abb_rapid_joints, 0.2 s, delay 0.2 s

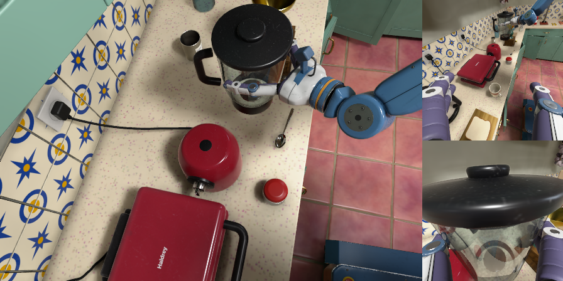R joints 153 33 116 25 58 50, 656 -469 317, 81 -55 -23, -56 -83 0, 126, tips 0 -74 145, 12 70 147, -12 68 147. L joints 172 50 102 16 -55 -12, 543 251 388, 32 -82 -47, -95 -29 -15, 126, tips 0 75 145, 12 -74 147, -12 -74 147. Torso joints 771. Camera 618 -92 821, 18 -36 -92, -98 -17 -12
T_ROB_R: MoveAbsJ [153.0,33.5,116.1,24.9,57.6,49.6], vmax, fine, tool0;
T_ROB_R: g_MoveTo 125.9;
T_ROB_R: Set_thumb [0.0,-73.8,145.4];
T_ROB_R: Set_index [11.5,70.4,147.1];
T_ROB_R: Set_middle [-11.5,67.9,146.9];
T_ROB_L: MoveAbsJ [171.6,49.7,101.7,15.7,-55.5,-11.6], vmax, fine, tool0;
T_ROB_L: g_MoveTo 126.1;
T_ROB_L: Set_thumb [0.0,75.1,145.5];
T_ROB_L: Set_index [11.5,-74.1,146.5];
T_ROB_L: Set_middle [-11.5,-74.1,146.5];
Set_torso [770.9];

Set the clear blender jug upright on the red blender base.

T_ROB_R: MoveAbsJ [148.1,19.3,110.9,19.7,47.8,63.2], vmax, fine, tool0;
T_ROB_R: g_MoveTo 110.9;
T_ROB_R: Set_thumb [0.0,-39.1,151.6];
T_ROB_R: Set_index [11.5,42.7,152.7];
T_ROB_R: Set_middle [-11.5,31.0,149.9];
T_ROB_L: MoveAbsJ [171.9,50.2,101.9,15.0,-55.4,-11.2], vmax, fine, tool0;
